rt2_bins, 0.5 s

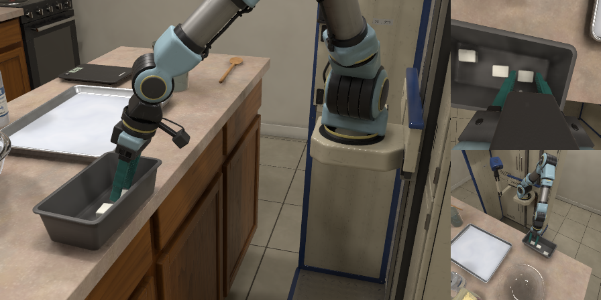R 489 -541 28, 1 -33 -94, -100 -5 1, 43. Camera 1266 -95 522, -87 -26 -43, -29 96 0

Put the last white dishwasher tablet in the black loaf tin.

0 128 132 207 128 128 128 1
